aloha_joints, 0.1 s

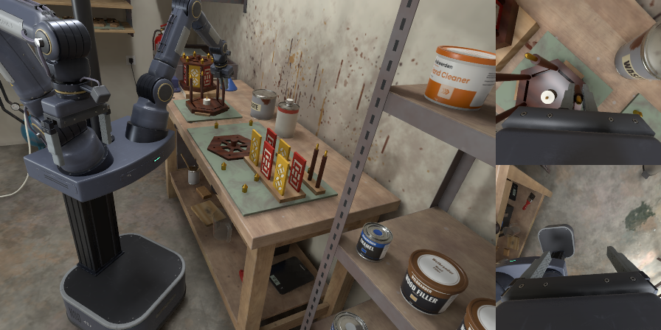R joints 9 -7 3 102 -20 84 -4, 330 -330 1187, 0 0 -100, 0 -100 0, 110. L joints 79 13 -12 92 5 34 -4, 71 719 1025, 1 35 -94, 100 -2 0, 15. Torso joints 577. Base. Camera 897 -729 1546, -35 79 -51, 89 45 10
[1.378, 0.224, -0.207, 1.612, 0.090, 0.600, -0.070, 0.13, 0.161, -0.121, 0.061, 1.776, -0.343, 1.458, -0.065, 1.00, 0.577, 0.000, 0.000, 0.000]

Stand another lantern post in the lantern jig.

[1.380, 0.229, -0.206, 1.614, 0.094, 0.595, -0.074, 0.00, 0.161, -0.121, 0.061, 1.776, -0.343, 1.457, -0.065, 1.00, 0.577, 0.000, 0.000, 0.000]
